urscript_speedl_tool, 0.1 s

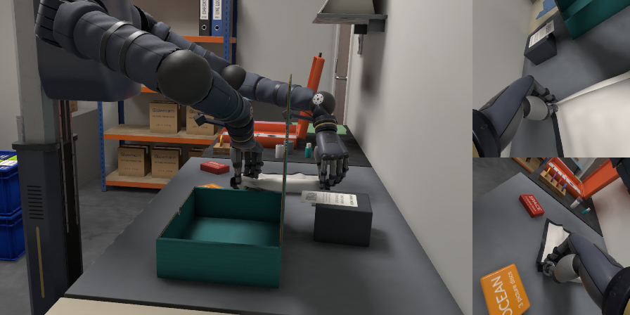R 20 355 1185, 0 100 0, 27 0 96, 0, tips 16 35 123, 21 48 125, 4 43 124, -12 47 122, -28 49 110. L 240 355 1162, 0 100 0, -12 0 99, 0, tips 15 -40 125, 21 -53 126, 3 -50 125, -12 -47 121, -27 -49 109. Base. Camera 386, 1 24 97, 100 -3 0

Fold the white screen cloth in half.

speedl(in_tool([-0.004, -0.007, 0.009, 0.00, 0.00, 0.00]), a=5) # right
rq_move(255) # right
set_thumb([0.000, 0.000, 0.000]) # right
set_index([0.000, 0.000, 0.000]) # right
set_middle([0.000, 0.000, 0.000]) # right
set_ring([0.000, 0.000, 0.000]) # right
set_little([0.000, 0.000, 0.000]) # right
speedl(in_tool([0.000, -0.009, 0.019, 0.00, 0.00, 0.00]), a=5) # left
rq_move(255) # left
set_thumb([0.000, 0.000, 0.000]) # left
set_index([0.000, 0.000, 0.000]) # left
set_middle([0.000, 0.000, 0.000]) # left
set_ring([0.000, 0.000, 0.000]) # left
set_little([0.000, 0.000, 0.000]) # left
set_base([0.000, 0.000, 0.00])
